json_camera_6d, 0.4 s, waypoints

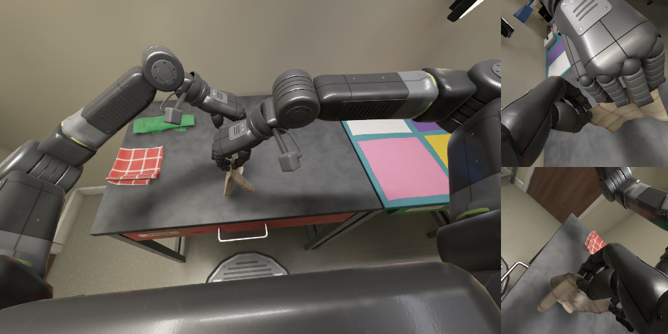R -45 -4 464, -8 45 89, -99 3 -10, 0, tips 17 42 123, 21 58 125, 4 56 125, -13 52 121, -27 54 109. L -49 -91 518, 6 48 87, -99 11 0, 0, tips 16 -42 123, 21 -57 125, 4 -56 124, -12 -52 122, -28 -54 109. Base. Head -5 56. Camera 1411, 0 -55 -84
{"right": {"position": [-0.045, -0.004, 0.464], "rotation": [0.078, 0.890, -0.449, -0.994, 0.034, -0.105], "gripper": 0.000, "thumb": [0.017, 0.042, 0.123], "index": [0.021, 0.058, 0.125], "middle": [0.004, 0.056, 0.125], "ring": [-0.013, 0.052, 0.121], "little": [-0.027, 0.054, 0.109]}, "left": {"position": [-0.049, -0.091, 0.518], "rotation": [0.094, 0.870, -0.485, -0.994, 0.110, 0.005], "gripper": 0.000, "thumb": [0.016, -0.042, 0.123], "index": [0.021, -0.057, 0.125], "middle": [0.004, -0.056, 0.124], "ring": [-0.012, -0.052, 0.122], "little": [-0.028, -0.054, 0.109]}, "base": [0.000, 0.000, 0.000], "head": [-0.087, 0.976]}

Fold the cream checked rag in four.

{"right": {"position": [-0.047, 0.001, 0.471], "rotation": [0.080, 0.889, -0.451, -0.995, 0.044, -0.091], "gripper": 0.000, "thumb": [0.017, 0.052, 0.119], "index": [0.021, 0.050, 0.123], "middle": [0.004, 0.053, 0.123], "ring": [-0.013, 0.052, 0.121], "little": [-0.027, 0.054, 0.109]}, "left": {"position": [-0.050, -0.086, 0.524], "rotation": [0.095, 0.870, -0.483, -0.993, 0.119, 0.019], "gripper": 0.000, "thumb": [0.017, -0.051, 0.119], "index": [0.020, -0.049, 0.123], "middle": [0.005, -0.055, 0.124], "ring": [-0.012, -0.052, 0.122], "little": [-0.028, -0.054, 0.109]}, "base": [0.000, 0.000, 0.000], "head": [-0.085, 0.976]}
